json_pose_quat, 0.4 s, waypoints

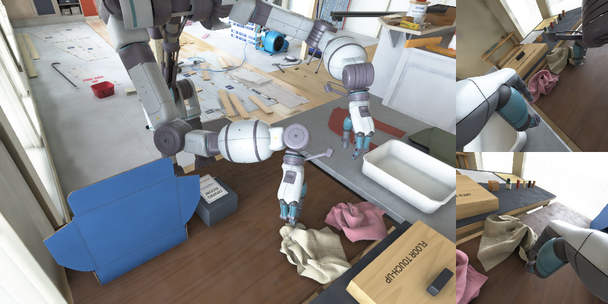R 792 -3 42, 23 10 -97, 38 -93 0, 3, tips 22 41 153, 24 75 155, 9 54 93. L 750 284 162, 0 0 -100, -91 42 1, 21, tips 21 -29 153, 23 -87 155, 9 -55 93. Base. Camera 1116 -518 736, -63 47 -61, 58 82 3
{"right": {"position": [0.792, -0.003, 0.042], "rotation": [0.026, -0.974, -0.189, -0.125], "gripper": 0.003, "thumb": [0.022, 0.041, 0.153], "index": [0.024, 0.075, 0.155], "middle": [0.009, 0.054, 0.093]}, "left": {"position": [0.750, 0.284, 0.162], "rotation": [0.001, 0.541, -0.841, -0.003], "gripper": 0.021, "thumb": [0.021, -0.029, 0.153], "index": [0.023, -0.087, 0.155], "middle": [0.009, -0.055, 0.093]}, "base": [0.000, 0.000, 0.000]}

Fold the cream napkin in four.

{"right": {"position": [0.795, -0.003, 0.024], "rotation": [0.028, -0.974, -0.189, -0.124], "gripper": 0.004, "thumb": [0.022, 0.040, 0.154], "index": [0.024, 0.076, 0.155]}, "left": {"position": [0.749, 0.284, 0.162], "index": [0.022, -0.087, 0.155], "middle": [0.009, -0.054, 0.093]}}
